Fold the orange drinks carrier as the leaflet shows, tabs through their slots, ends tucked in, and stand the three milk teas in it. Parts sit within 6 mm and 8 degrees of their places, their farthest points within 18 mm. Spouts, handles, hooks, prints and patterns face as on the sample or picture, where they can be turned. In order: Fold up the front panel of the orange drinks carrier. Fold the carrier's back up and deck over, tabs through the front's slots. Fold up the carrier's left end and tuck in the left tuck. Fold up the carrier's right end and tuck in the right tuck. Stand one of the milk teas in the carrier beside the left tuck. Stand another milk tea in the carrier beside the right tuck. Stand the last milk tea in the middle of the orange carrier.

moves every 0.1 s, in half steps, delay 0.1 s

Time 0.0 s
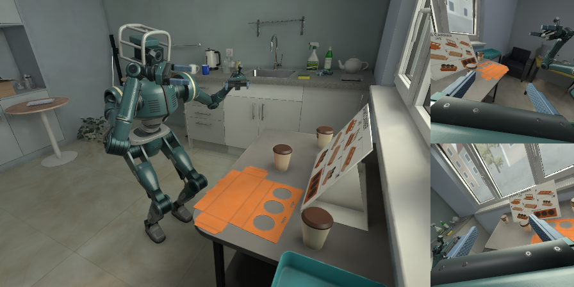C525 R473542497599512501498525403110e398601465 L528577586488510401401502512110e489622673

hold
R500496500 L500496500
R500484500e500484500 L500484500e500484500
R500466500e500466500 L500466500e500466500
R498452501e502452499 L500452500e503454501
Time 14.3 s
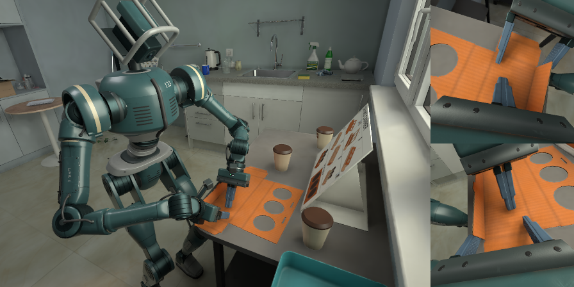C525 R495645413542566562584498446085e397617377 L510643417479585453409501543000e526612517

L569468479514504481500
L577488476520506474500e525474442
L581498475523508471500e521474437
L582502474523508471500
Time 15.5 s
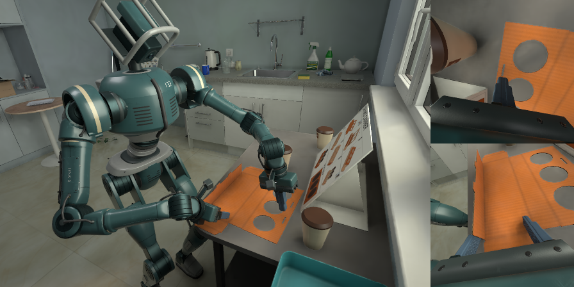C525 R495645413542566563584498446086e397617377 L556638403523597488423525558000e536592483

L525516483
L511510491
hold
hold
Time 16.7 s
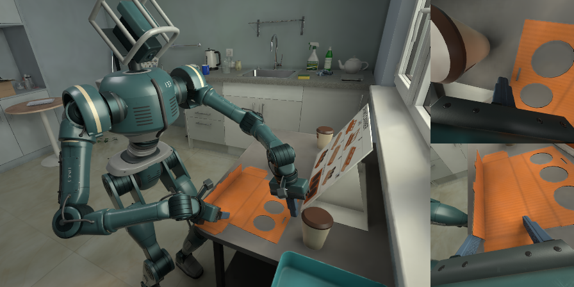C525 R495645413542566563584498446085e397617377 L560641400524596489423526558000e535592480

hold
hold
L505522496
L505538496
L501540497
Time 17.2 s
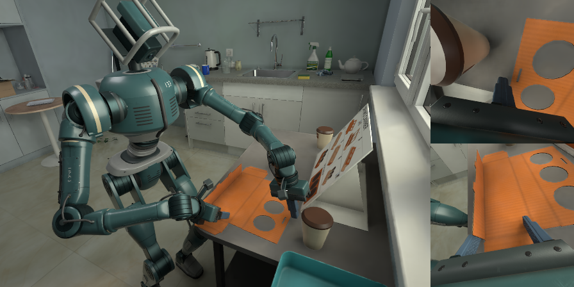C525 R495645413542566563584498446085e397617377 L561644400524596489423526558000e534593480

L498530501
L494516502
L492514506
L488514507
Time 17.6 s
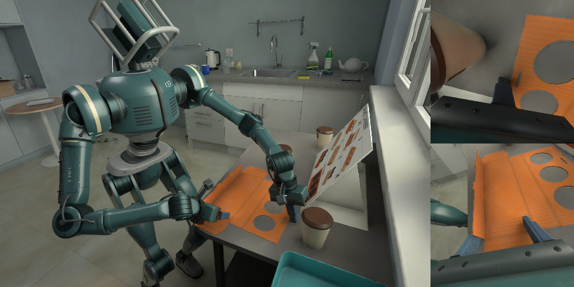C525 R495645413542566563584498446086e397617377 L560646400525596488423528557000e534594481

L486514508502502504500
L490510506497504508500
L493506505490504513500
L497496503482506519500e506514534
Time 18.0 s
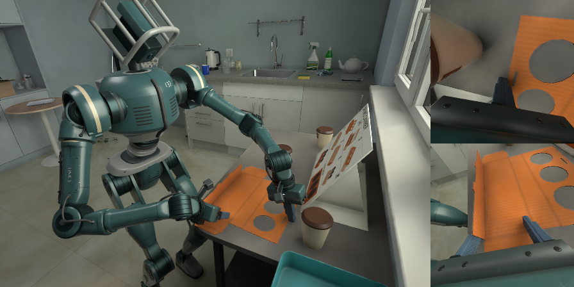C525 R495645413542566563584498446086e397617377 L559646401520596482423527557000e535595484

L496482502477510523500
L494468502474510526500
L493458503475506528500
L486448508481500532500
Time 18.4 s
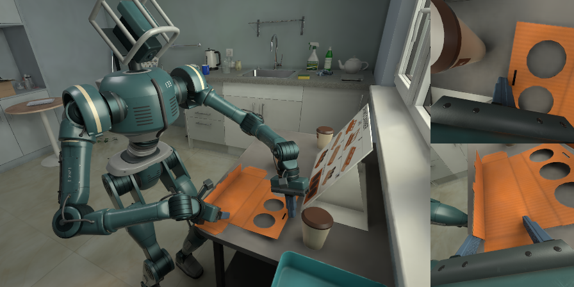C525 R495645413542566563584498446085e397617377 L558640401505594465422525557000e536596493

L479440511491494534500
L468434518500494537500
L458430524506496539500
L448434531514498538500
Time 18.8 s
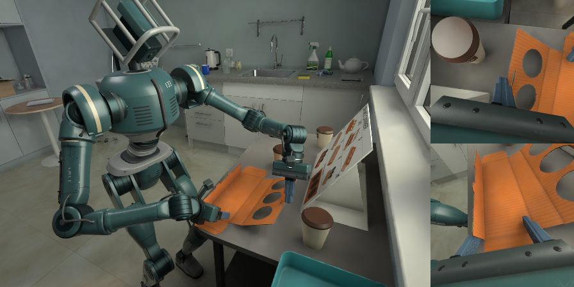C525 R495645413542566563584498446085e397617377 L553626405484591462415507552000e539594495

L439444536519502535500
L435458541522504536500
L432472539522504536500
L424484530521504535500
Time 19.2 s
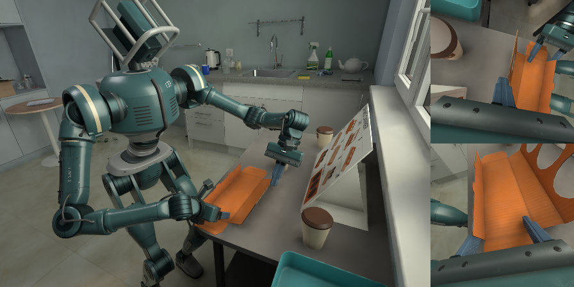C525 R495645413542566563584498446085e397617377 L540617413461589474417479552000e540591495

L416496518521502535540e498502496
L422518494519500531540e495504483
L439536474515500526540
L447542462513500525540
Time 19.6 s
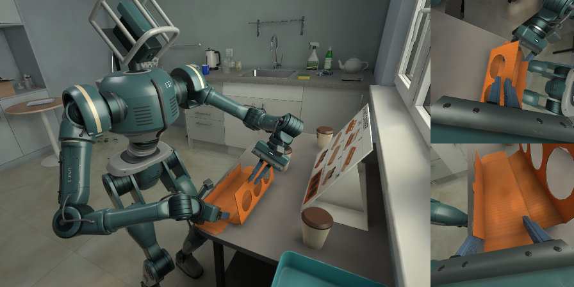C525 R495645413542566563584498446085e397617377 L524619413443581486425456549018e538593492

L452538459512498523540
L462532462509498516500
L474524470505498511500
L486514482
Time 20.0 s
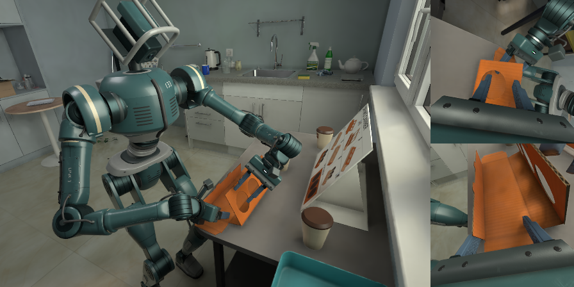C525 R495645413542566563584498446085e397617377 L516625406433574490431443545054e534596483

hold
L503504497500500500500
hold
hold
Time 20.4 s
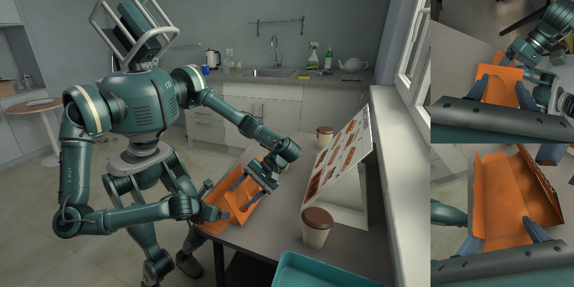C525 R495645413542566563584498446085e397617377 L515626405433573490431443544058e533596482

hold
L513512479
L523520462
L522524454
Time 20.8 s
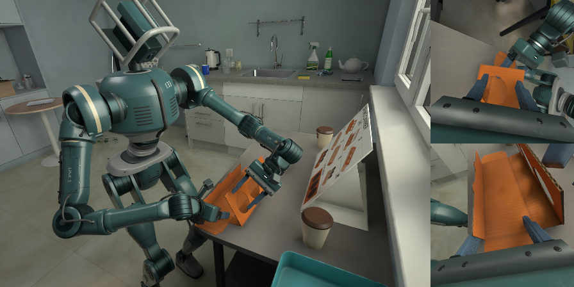C525 R495645413542566563584498446085e397617377 L517627401433573490431443544058e532594478

L516524461498498501500
L510516476
L503504492
L491492504
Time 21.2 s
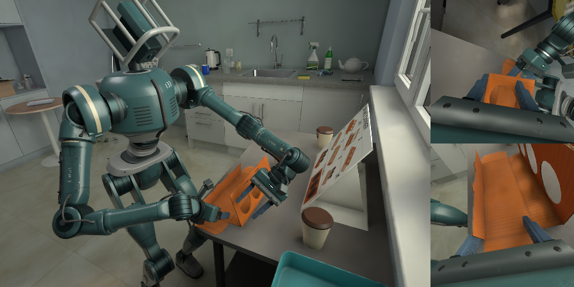C525 R495645413542566563584498446085e397617377 L519630396432573489431443544058e530592473

L481484512
L473484518
L471488519
L479496513
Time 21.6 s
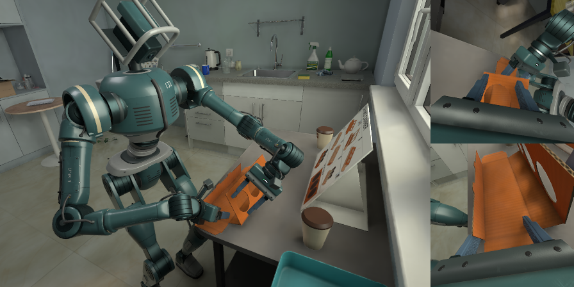C525 R495645413542566563584498446085e397617377 L513626400433573489431443544058e532595478

hold
hold
hold
L508512494503502503540
L513522490505500507540
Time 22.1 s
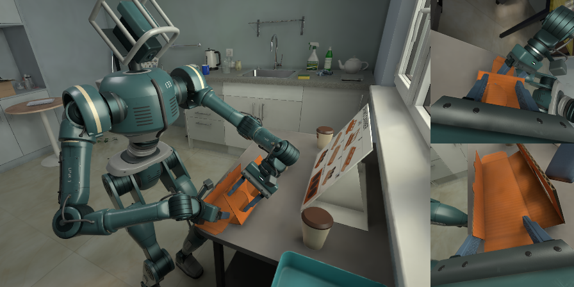C525 R495645413542566563584498446085e397617377 L513626400433573489431443544058e531595478

L512526493506500508540
L505522496506500508539
L498520501506500508500
L493520503506500508500
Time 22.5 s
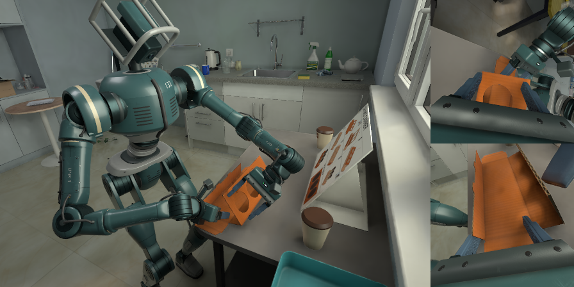C525 R495645413542566563584498446085e397617377 L514630399428569492435437542094e530595475

L488518507506500508500
L483516511505500507500
L481510512502500506500
L481506512
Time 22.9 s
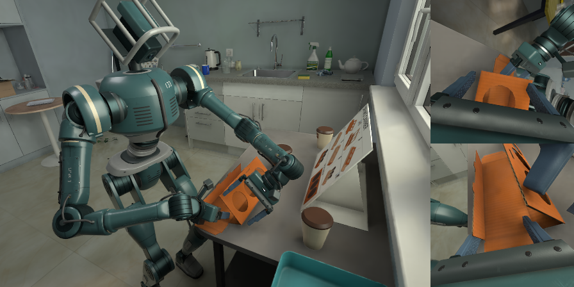C525 R495645413542566563584498446085e397617377 L511633401425566495438432540110e529598476

L488502507
hold
hold
L498506501
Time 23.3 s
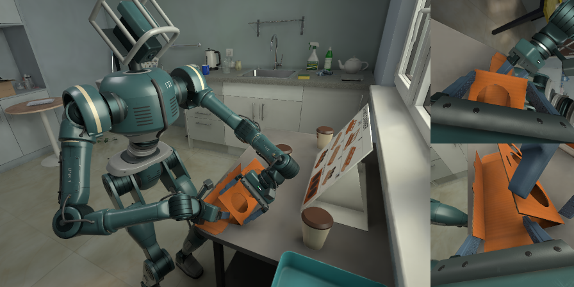C525 R495645413542566563584498446085e397617377 L509633403425566494438433540110e529599478

hold
hold
L516512491
L529518481
L529516481
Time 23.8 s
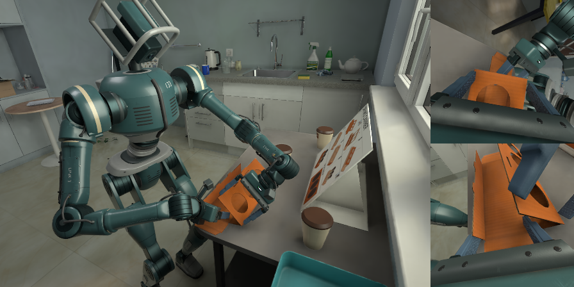C525 R495645413542566563584498446085e397617377 L511634402424565494438432540110e528597475

L514510492
L497506503
L483504511
L479502513
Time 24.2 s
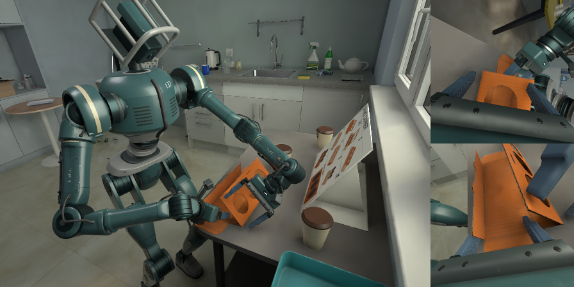C525 R495645413542566563584498446085e397617377 L512636401424565495439432540110e528598475

L481500512
L486496508499500498500
L488490507498500496500
L488484507495502493500
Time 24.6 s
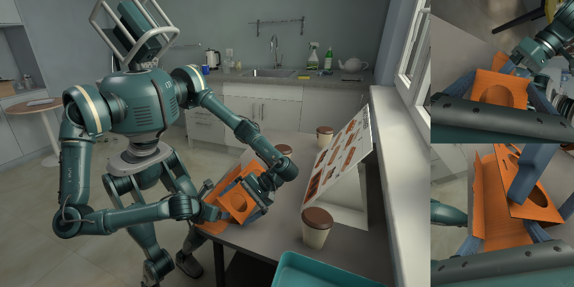C525 R495645413542566563584498446085e397617377 L509635403425566494437433540110e529600479

L485484511494502492500
L488490507
hold
hold
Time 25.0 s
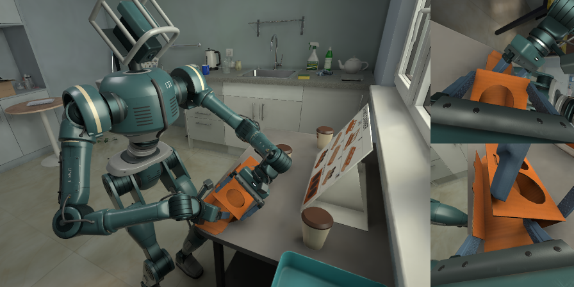C525 R495645413542566563584498446085e397617377 L506632405429570492434438542110e530600483

hold
L496504502495500493488e496510510
L492506506489500485500
L488506507488502481500
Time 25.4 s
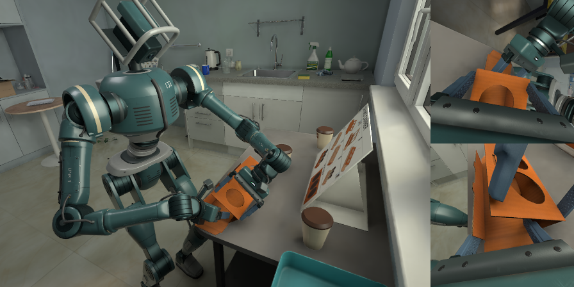C525 R495645413542566563584498446085e397617377 L506632405431572490432441543103e530602485

L488508507488502481500
L483508511487500479500
L478508514485500476500
L481508512483502475500
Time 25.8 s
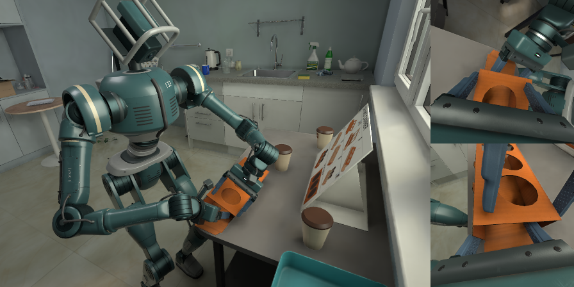C525 R495645413542566563584498446085e397617377 L503633407443580482424457548099e531603492

L490510506483502475500
L494510502486502478500
L497508499488500481500
L496504502491500489500
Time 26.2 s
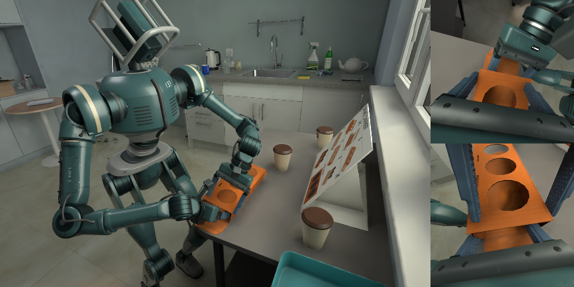C525 R495645413542566563584498446085e397617377 L500634409458587473418477553098e532604497

L495504504495500493500
L493504505
L492506506
L492506506
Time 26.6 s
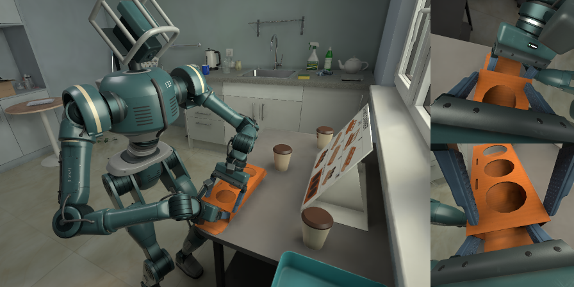C525 R495645413542566563584498446085e397617377 L499634409463588470417483553099e532605498

L492508506
L493508503
hold
hold
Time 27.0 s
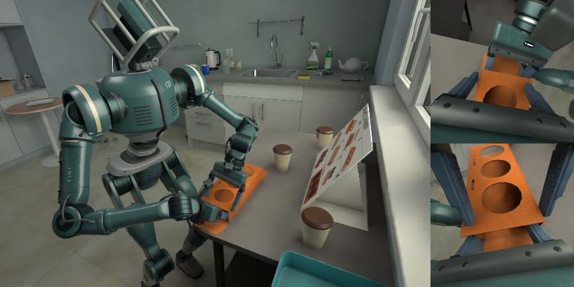C525 R495645413542566563584498446085e397617377 L498635410463588470417483553098e532605499

hold
hold
L500508500
L502512499
L504512498
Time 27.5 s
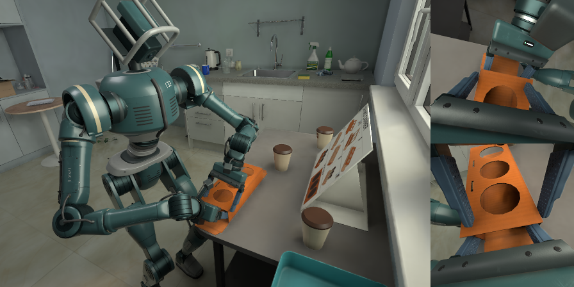C525 R495645413542566563584498446085e397617377 L498635410463588469417484553098e532605499

L504512498
L505514496
L505518496
L506518498
